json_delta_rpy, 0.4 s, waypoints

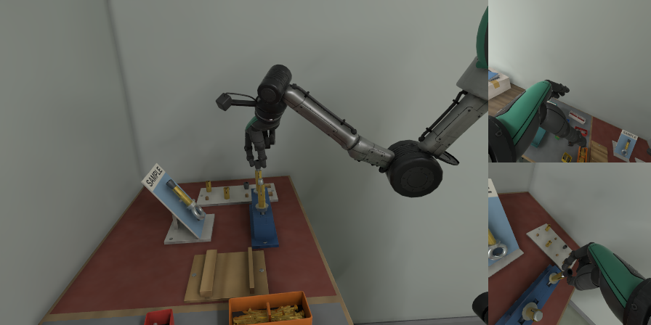R 466 -443 154, 0 -1 -100, 18 -98 1, 0, tips 3 39 124, 26 57 125, 7 45 70, -10 41 62, -21 40 56. L 393 118 569, 49 -63 -60, -82 -56 -8, 96, tips 15 12 123, 21 -106 124, 4 -106 125, -13 -107 122, -28 -104 102. Base. Camera 532 255 398, -4 -94 -33, -100 7 -7

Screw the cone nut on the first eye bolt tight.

{"right": {"position": {"x": -0.1, "y": 0.0, "z": 0.3}, "thumb": {"thumb_x": 10.3, "thumb_y": 5.2, "thumb_z": -0.7}, "index": {"index_x": -4.9, "index_y": -6.1, "index_z": -1.4}, "middle": {"middle_x": 0.0, "middle_y": -0.1, "middle_z": 0.0}, "ring": {"ring_x": -0.1, "ring_y": -0.1, "ring_z": -0.8}, "little": {"little_x": -0.3, "little_y": 0.1, "little_z": -0.9}}, "left": {"position": {"x": 0.4, "y": -0.1, "z": -0.8}, "rotation": {"roll": -0.1, "pitch": -0.1, "yaw": 0.0}}, "base": {"forward": 0.2, "left": -0.2, "turn_left": 0.1}}
